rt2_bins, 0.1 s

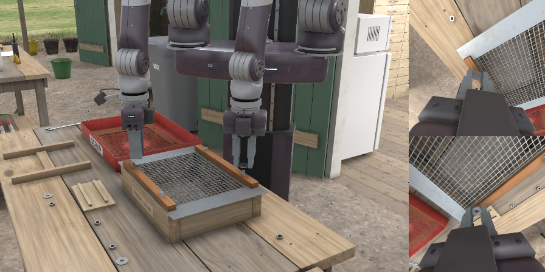R 395 -213 126, 1 0 -100, 97 26 1, 21. L 381 55 128, 1 0 -100, 10 -100 0, 22. Base. Camera 1300 238 532, -90 -27 -34, -29 96 0

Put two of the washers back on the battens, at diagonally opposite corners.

0 128 127 127 128 128 128 255 127 128 127 128 128 128 255 128 128 128
